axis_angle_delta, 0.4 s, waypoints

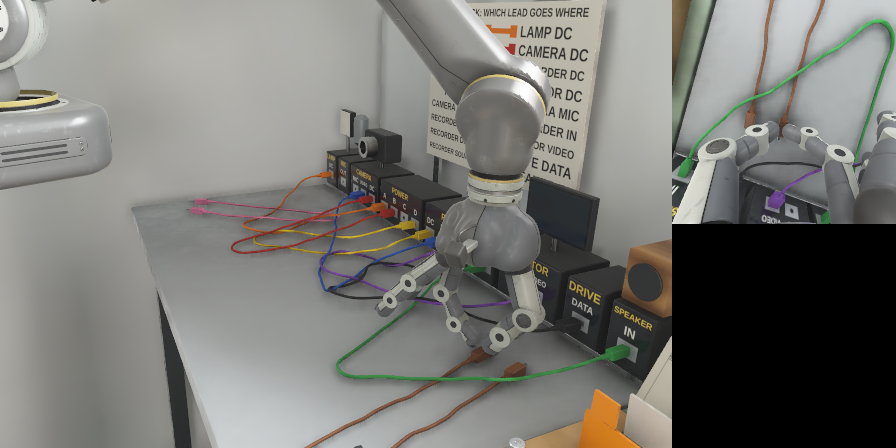R 434 -466 897, 0 1 -100, -17 99 1, 3, tips 0 -18 173, 30 120 161, 0 8 173, -30 120 161. Base. Camera -112 -824 1267, 62 71 -34, 75 -66 0

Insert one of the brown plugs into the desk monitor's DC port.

position: -0.1 0.1 -1.7; rotation: -0.65 -0.61 0.46 0.2; gripper: 2.1; thumb: 0.0 -0.5 0.2; index: 0.0 0.4 -0.3; middle: 0.0 1.4 0.5; ring: 0.0 0.4 -0.3
